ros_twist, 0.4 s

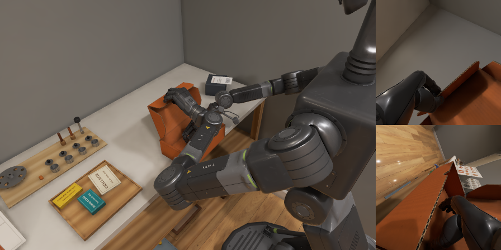R 504 -41 834, 46 6 -89, -6 100 4, 88, tips 9 -5 124, 17 98 125, 4 98 125, -13 99 122, -28 97 106. L 566 31 1064, 91 3 -42, -42 11 -90, 0, tips 16 -40 124, 19 -54 126, 4 -52 124, -13 -49 122, -28 -49 109. Base. Camera -68 613 1639, 53 -56 -64, -75 -66 -5

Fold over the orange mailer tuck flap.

right_twist: {linear: {x: 0.000, y: 0.000, z: 0.000}, angular: {x: 0.00, y: 0.00, z: 0.00}}
right_gripper: {position: 0.085}
right_thumb: {thumb_x: 0.000, thumb_y: 0.000, thumb_z: 0.000}
right_index: {index_x: 0.000, index_y: 0.000, index_z: 0.000}
right_middle: {middle_x: 0.000, middle_y: 0.003, middle_z: 0.000}
right_ring: {ring_x: 0.000, ring_y: 0.000, ring_z: 0.000}
right_little: {little_x: 0.000, little_y: 0.000, little_z: 0.000}
left_twist: {linear: {x: -0.005, y: 0.000, z: 0.045}, angular: {x: -0.01, y: 0.64, z: -0.01}}
left_gripper: {position: 0.000}
left_thumb: {thumb_x: 0.000, thumb_y: 0.000, thumb_z: 0.000}
left_index: {index_x: 0.000, index_y: -0.005, index_z: 0.003}
left_middle: {middle_x: 0.000, middle_y: 0.000, middle_z: 0.000}
left_ring: {ring_x: 0.000, ring_y: 0.000, ring_z: 0.000}
left_little: {little_x: 0.000, little_y: 0.000, little_z: 0.000}
cmd_vel: {linear: {x: 0.000, y: 0.000}, angular: {z: 0.000}}
